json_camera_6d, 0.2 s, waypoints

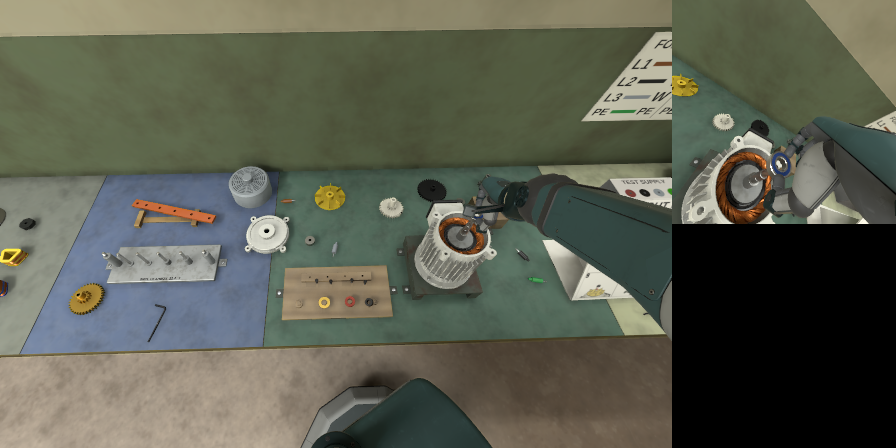R 305 -17 649, 0 53 85, 24 -82 52, 17, tips 17 24 107, 17 67 108, 6 44 63. Base. Head 58 58. Camera 1609, 0 -53 -85
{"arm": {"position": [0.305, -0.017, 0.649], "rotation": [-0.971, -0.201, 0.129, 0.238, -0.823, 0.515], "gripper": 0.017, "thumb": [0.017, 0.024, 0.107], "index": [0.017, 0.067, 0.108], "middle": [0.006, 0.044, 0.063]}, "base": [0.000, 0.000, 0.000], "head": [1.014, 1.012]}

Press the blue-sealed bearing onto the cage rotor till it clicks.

{"arm": {"position": [0.308, -0.003, 0.674], "rotation": [-0.972, -0.196, 0.127, 0.234, -0.824, 0.516], "gripper": 0.003, "thumb": [0.020, 0.049, 0.095], "index": [0.022, 0.044, 0.095], "middle": [0.006, 0.045, 0.062]}, "base": [0.000, 0.000, -0.001], "head": [1.001, 1.008]}
